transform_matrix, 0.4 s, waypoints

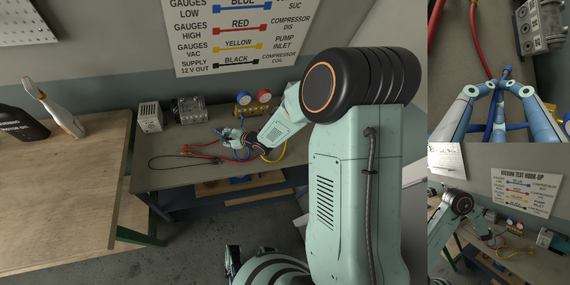R 528 187 40, 56 53 -64, 83 -41 39, 5, tips 0 -8 148, 6 6 147, -12 8 148. Base. Camera 45 214 667, 58 3 -82, 6 -100 0
matrix: 0.053 0.826 0.562 0.528 0.744 -0.408 0.529 0.187 0.666 0.390 -0.636 0.040; gripper: 0.005; thumb: 0.000 -0.008 0.148; index: 0.006 0.006 0.147; middle: -0.012 0.008 0.148
base: 0.000 0.000 0.000

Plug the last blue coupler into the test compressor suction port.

matrix: 0.074 0.818 0.570 0.529 0.743 -0.427 0.516 0.187 0.665 0.385 -0.640 0.038; gripper: 0.023; thumb: 0.000 -0.021 0.147; index: 0.018 0.011 0.147; middle: -0.017 0.010 0.146
